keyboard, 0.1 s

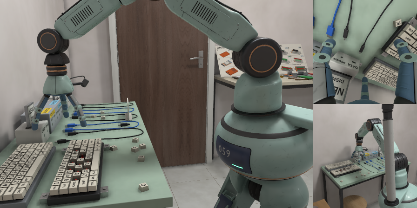R -311 244 815, -1 100 -1, 16 -1 -99, 142, tips 0 -82 146, 71 41 146, -72 41 146. Base. Camera 1173, -1 23 97, 100 2 0

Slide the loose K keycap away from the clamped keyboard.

> d19 r1 w3
